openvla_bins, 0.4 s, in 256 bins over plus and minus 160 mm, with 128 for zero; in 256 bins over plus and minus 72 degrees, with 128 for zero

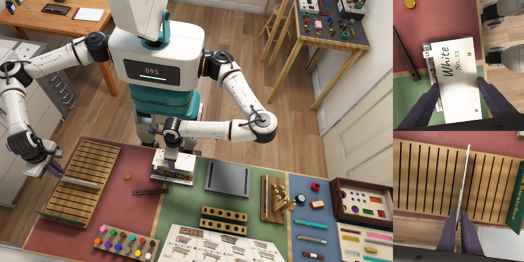R -552 172 934, -5 53 85, -21 83 -52, 10. L -98 124 1025, -6 52 85, 17 -83 53, 79. Base. Camera 1032, 5 -52 -85

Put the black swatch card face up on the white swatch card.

127 143 152 128 128 128 21 128 133 137 128 128 128 137 128 128 128
